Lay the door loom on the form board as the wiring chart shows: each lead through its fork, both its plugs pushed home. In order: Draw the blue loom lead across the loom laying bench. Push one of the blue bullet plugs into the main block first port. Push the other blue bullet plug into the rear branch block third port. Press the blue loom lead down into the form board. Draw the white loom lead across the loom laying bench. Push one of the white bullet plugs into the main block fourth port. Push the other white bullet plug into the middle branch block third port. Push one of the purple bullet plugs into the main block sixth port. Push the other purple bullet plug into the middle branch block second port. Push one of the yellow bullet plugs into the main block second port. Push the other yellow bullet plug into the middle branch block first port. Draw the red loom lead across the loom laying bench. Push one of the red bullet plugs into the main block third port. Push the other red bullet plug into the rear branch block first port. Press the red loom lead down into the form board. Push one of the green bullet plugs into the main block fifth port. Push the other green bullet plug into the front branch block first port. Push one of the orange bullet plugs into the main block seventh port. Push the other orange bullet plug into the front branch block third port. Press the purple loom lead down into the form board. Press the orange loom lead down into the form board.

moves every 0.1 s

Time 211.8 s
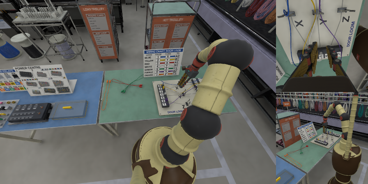C557 R598676384478596485506486401026e574550317 E487557

B505539499
B503524500
hold
hold
hold
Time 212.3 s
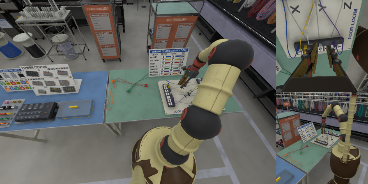C557 R598676384478596486506486401026e574550317 E487557

hold
hold
R489496501501498499490
R483495504501497499500
R471493509502494499500
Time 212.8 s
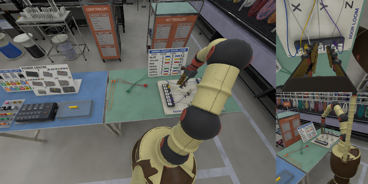C557 R594676385479597486508487401026e571549317 E487557

R461492512503492499500
R454492514504490499500
R452493515505490499500
R452493516505490499500
R451493516504490500500
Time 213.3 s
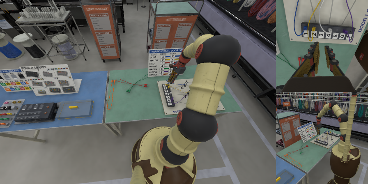C557 R573673393483598489524493403016e560546317 E487557

R449495517504489500500
R447496518504489500500
R445496518504489499500
R444497518504489499500
R443497518503488500500
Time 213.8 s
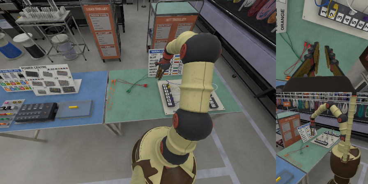C557 R546671403488599492542498409016e547546320 E487557

R443498518503488500500
R442498520503487499500
R441500519502487499500
R441502519502488499500
R443504519502488499500
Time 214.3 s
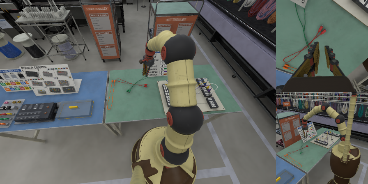C557 R516672414492599493562499421016e534552327 E487557

R445506518502489499500
R447508518502489499500
R450510517502489499500
R451511517503489500500
R453512516503490500500
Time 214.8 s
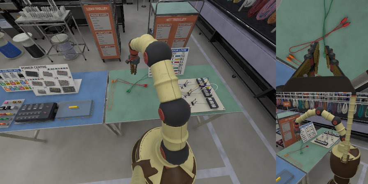C557 R489677424496600494576499435016e520562336 E487557

R454513515502490500500
R456514516502490500500
R457514515502491500500
R459515514503491500500
R460515514503491500500
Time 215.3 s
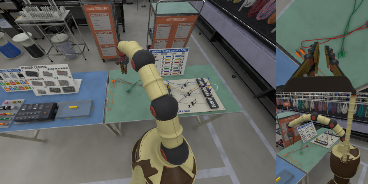C557 R466685432499600496586499449016e506577344 E487557

R461516513502492500500
R462516513502492500500
R464516512502492500500
R467514511503492500500
R476511508502494500500
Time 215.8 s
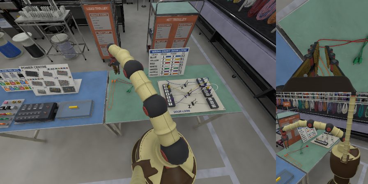C557 R447693440501600499593499462016e495597350 E487557

R484506505502496501500
R494502502
hold
hold
hold
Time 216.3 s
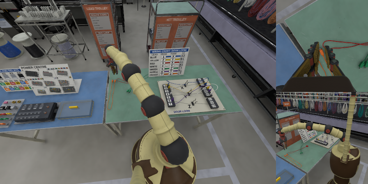C557 R442696442500600500594500466016e492603351 E487557

hold
hold
R502498498
R503498498
R504498498
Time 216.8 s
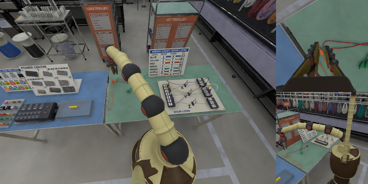C557 R443696442500600500594500466016e493602351 E487557

hold
hold
hold
R502499497500509500500
R503500497500519500500
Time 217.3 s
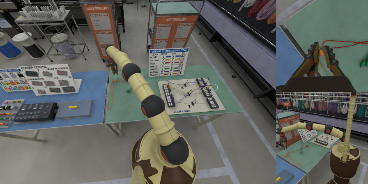C557 R443696441500600500591500458016e493602351 E487557

R504505495500533500500
R505511494500543500500
R504521494499542500500
R503528496500534501500
R503532497500521501500
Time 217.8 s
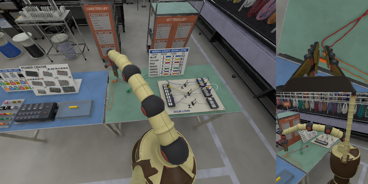C557 R444707440500600500548499412016e493605351 E487557

R503528498500510500500
R502521498500503500500
R501515498
R501508498
R502504498
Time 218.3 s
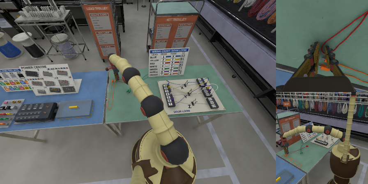C557 R444716440501600499544499410015e492611352 E487557

hold
hold
R502500498500500500484
R502501498
hold
hold
